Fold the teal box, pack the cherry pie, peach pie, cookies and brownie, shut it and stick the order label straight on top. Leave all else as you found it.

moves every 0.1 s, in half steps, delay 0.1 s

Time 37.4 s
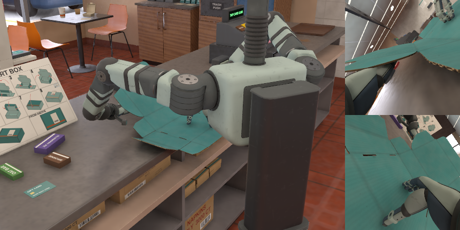C523 R526672636500600500406500535081t513490603i518589604m503587606r489590602e594568633 L452670644520588543462547421023t543412562i522382584m503371585r485378582e449589568

L561454452476510511500t506502500
Rm501505500 L567468450477510512500
L570482447483510510500
Rm501505499 L572498448491510507500
L571514450497508503500
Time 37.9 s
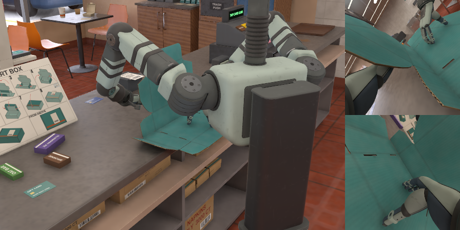C523 R526672636500600499406501535081t513490603i518589604m503589606r489590602e594568633 L468659631514596525452528417023t545412562i522382584m503371585r485378582e460563568

L570530453500506500500
L564544457503504497500t505502501
R501512498 L548540468505502498500
L522522483503500499500t502501501
Lt503502501
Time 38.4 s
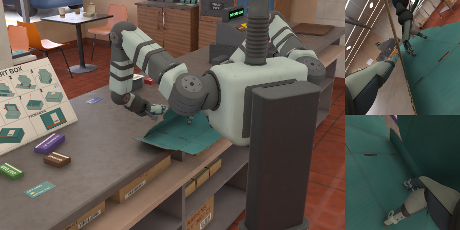C523 R526672636500600499406501535081t513490603i518589604m503590605r489590602e594568633 L485666620515596525449529419023t546412561i522382584m503371585r485378582e461565571

R503512497
Lt505503502
Rm502504500 L487492510498500504500
L463472526496500505500
L442462539496500505500t505503502i500500499
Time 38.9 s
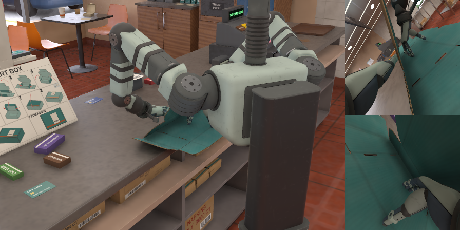C523 R526672636500600499406501535081t513490603i518589604m503590605r489590602e594568633 L485666619516596525450529419023t546412562i522382584m503371585r485378582e461565571

Rm501504501 L431464545497498503500
L427480545500494500500
R502512496 L427494549508492497500t502501500i500497496
L431512551514492493500
Rm501503500 L433524550519490491500t499499499
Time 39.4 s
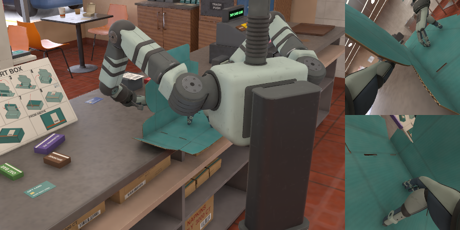C523 R526672636500600499406500535081t513490603i518589604m504590605r489590602e594568633 L468660631514596525452528417025t550415564i522383586m503371585r485378582e459565569

L439538548520490489500t497498499
L442550545522490490500
L456544531518492493500t497498499
L479524515
R503514497
